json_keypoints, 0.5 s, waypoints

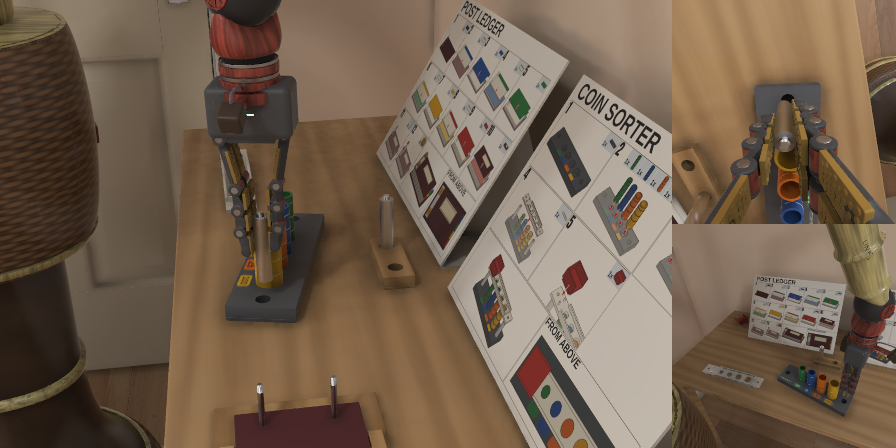R 289 -527 867, 1 0 -100, -85 53 -1, 15. Base. Camera -9 -1383 1302, 38 82 -43, 90 -43 -3
{"arm": {"points": [287.9, -526.3, 987.0, 303.9, -535.9, 867.2, 273.7, -517.2, 866.9]}, "base": [0.0, 0.0, 0.000]}

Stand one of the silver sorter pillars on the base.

{"arm": {"points": [285.7, -524.4, 975.8, 297.9, -532.3, 855.8, 273.6, -517.2, 855.7]}, "base": [0.6, -0.3, 0.000]}
